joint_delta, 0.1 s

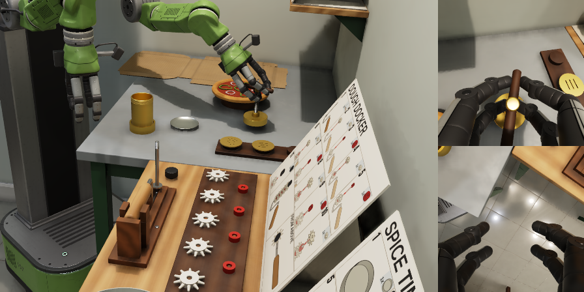R joints 7 2 52 60 117 151 133, 536 -249 150, 0 0 -100, 92 -38 0, 55, tips 19 -36 147, 18 36 147, -18 36 147, -18 -35 146. L joints -6 -5 38 69 136 74 -77, 654 231 107, 64 29 -71, 41 -91 0, 6, tips 18 17 145, 18 -5 145, -18 -9 146, -18 10 147. Torso joints 783. Base. Camera 1425 -793 605, -59 66 -46, 72 69 6

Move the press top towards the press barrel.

R500500500501500500500499i500500500m500500500r500500500 L439464513530451541541494t500485494i499521489m500526486r499471484 B500500500
